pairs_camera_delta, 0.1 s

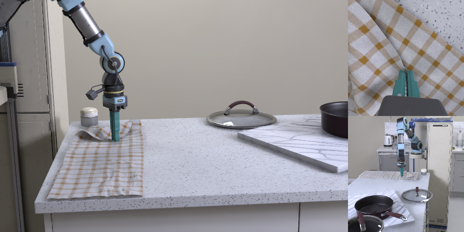R -188 69 1654, 2 97 24, 58 19 -80, 2. Camera 477, -1 -97 -24

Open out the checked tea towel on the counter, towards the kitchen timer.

position x=-2 y=+0 z=+2 rotation rx=+0.0 ry=-0.1 rz=+0.0 grip=+3
